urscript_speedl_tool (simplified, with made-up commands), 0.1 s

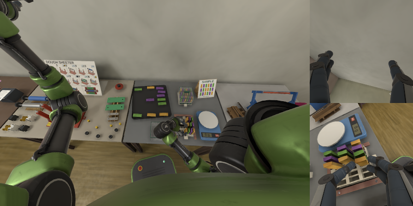R 208 707 237, 67 74 -6, -26 17 -95, 27, tips 0 -23 146, 12 23 147, -12 19 146. L -499 54 508, -39 -28 88, -22 95 21, 126, tips 0 75 145, 12 -74 147, -12 -74 147. Base. Head -14 57. Camera 781, 0 84 54, 100 0 0

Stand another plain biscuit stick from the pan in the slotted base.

right: speedl(in_tool([0.000, 0.000, 0.000, 0.00, 0.00, 0.00]), a=5)
right: rq_move(193)
right: set_thumb([0.000, 0.000, 0.000])
right: set_index([0.000, -0.010, -0.001])
right: set_middle([0.000, 0.011, 0.010])
left: speedl(in_tool([0.000, 0.000, 0.000, 0.00, 0.00, 0.00]), a=5)
left: rq_move(0)
left: set_thumb([0.000, 0.000, 0.000])
left: set_index([0.000, 0.000, 0.000])
left: set_middle([0.000, 0.000, 0.000])
set_base([0.000, 0.000, 0.00])
set_head([0.00, 0.00])
